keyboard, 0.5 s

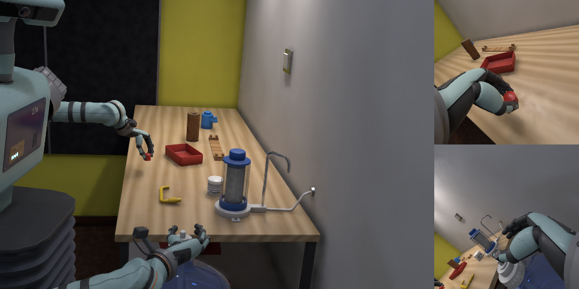R -32 500 927, -12 -2 99, 99 0 12, 36, tips 13 15 104, 18 63 106, 3 64 105. L -207 567 1580, 34 92 -19, -48 0 -88, 17, tips 12 -24 105, 18 -53 106, 3 -54 105. Base. Camera 640, 2 31 95, 100 -7 0

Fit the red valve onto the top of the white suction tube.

R> x1 L> r13 x15 thumb 1 -2 -1 index 0 1 0
